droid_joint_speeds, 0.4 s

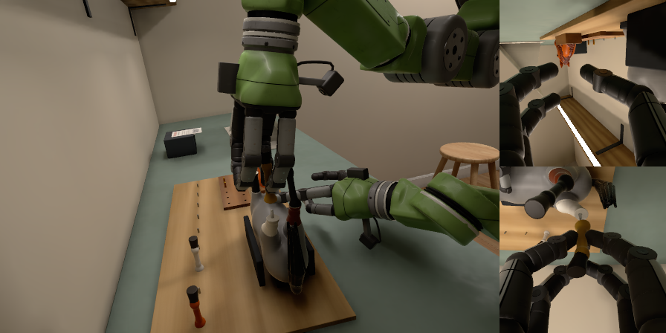R joints -16 29 60 33 119 144 51, 641 -57 204, 21 -2 -98, 8 100 0, 4, tips 18 -11 146, 18 10 147, -18 5 145, -18 -5 145. L joints -29 7 -4 101 73 -56 -138, 492 -208 79, 35 -91 -22, 94 34 8, 21, tips 18 4 145, 18 -33 147, -18 -33 146, -18 107 125. Torso joints 663. Base. Camera 733 260 359, -24 -89 -38, -94 31 -12

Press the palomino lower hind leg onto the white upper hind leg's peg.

[0.00, -0.03, -0.02, 0.04, 0.02, -0.03, 0.02, 1.00, 0.000, 0.000, 0.000, 0.000, 0.000, 0.000, 0.000, 0.000, 0.000, 0.000, 0.000, 0.000, 0.00, 0.00, 0.00, 0.00, 0.00, 0.00, 0.00, 0.83, 0.000, 0.000, 0.000, 0.000, 0.000, 0.000, 0.000, 0.000, 0.000, 0.000, 0.000, 0.000, 0.000, 0.000, 0.000, 0.000]
